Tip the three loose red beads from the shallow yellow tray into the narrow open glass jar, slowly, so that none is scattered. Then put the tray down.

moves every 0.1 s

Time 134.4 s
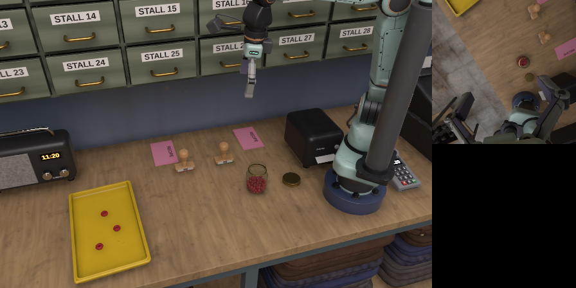C537 R515597433488599504496496600092e586552439

hold
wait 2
Re503499503
R497502499500500500460
R493506497499499501460
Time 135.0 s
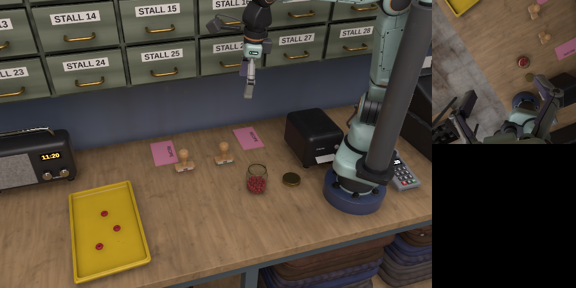C537 R515597433488599504496496600078e587552440

R484513492499499503460
R474522487498498505465e483505489
R464530482498497506500e475509484
R458536480497497507500
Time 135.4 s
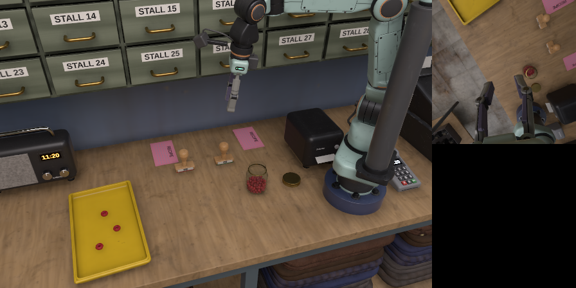C537 R505605429483598501494498600035e581553436

R455539477497497508500
R454541475497496509500
R455542474497496510500
R456543474497496510500
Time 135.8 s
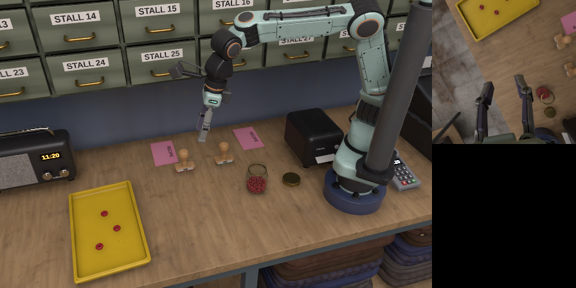C537 R489620420473596497490500599035e569559429

R457543473497496510500
R458543472497496510500
R459544472496496511500
R460545472496495511500
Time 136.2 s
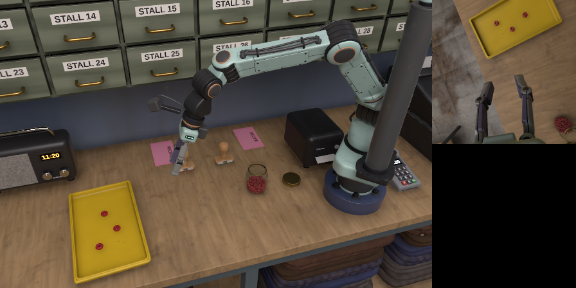C537 R475636411462592492485503599035e558569422

R461546471497495512500
R462546470497495513500
R464547470497495514500
R465547470496495515500
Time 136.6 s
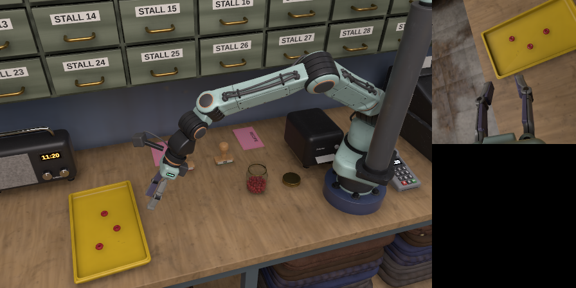C537 R461652401449585486479503598035e549581416

R467549470496494516500
R468550470496494517500
R471548473497494518500
R475544477497494519500
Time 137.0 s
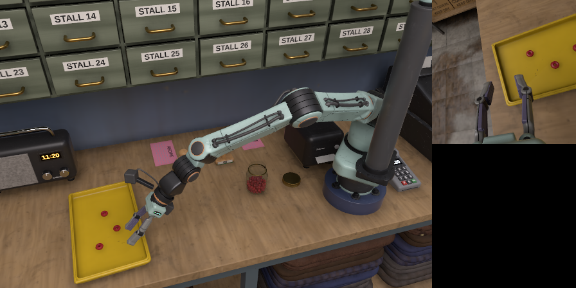C537 R450669391434572479472502596035e542598411

R482536484497495518500
R489525490497496514500
R495513494498497509500
R498505497
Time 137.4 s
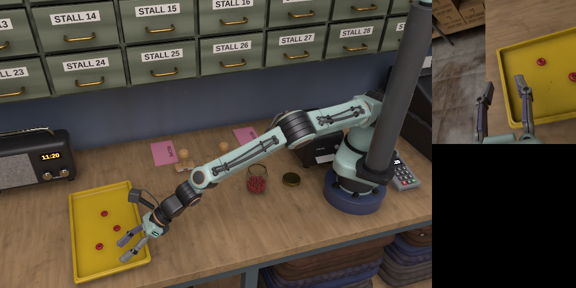C537 R446678388425561473467500594035e540610408

hold
hold
hold
R498504499
R495509497
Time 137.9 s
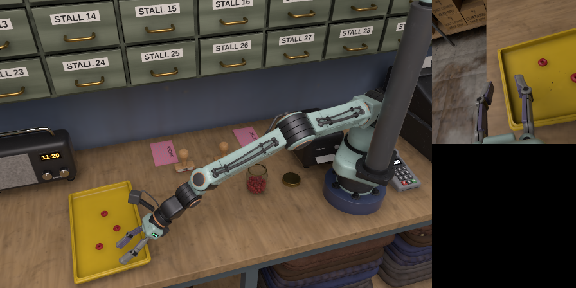C537 R446679388425560473466500594035e540610408

R493516497
R492520496
R492522497
R493521497
